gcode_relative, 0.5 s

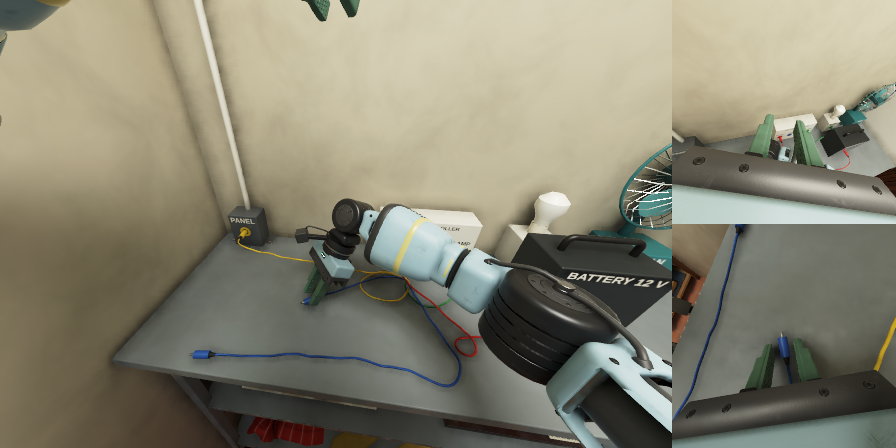R 553 109 875, -28 42 -86, 85 53 -1, 28. L 548 54 1365, 79 -38 -48, -43 -90 0, 28. Base. Camera 215 11 1294, 83 10 -54, 12 -99 0

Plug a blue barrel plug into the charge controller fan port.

T1 G91 G1 X-2.6 Y4.8 Z-13.6 A0.0 B0.0 C0.2 S28.0
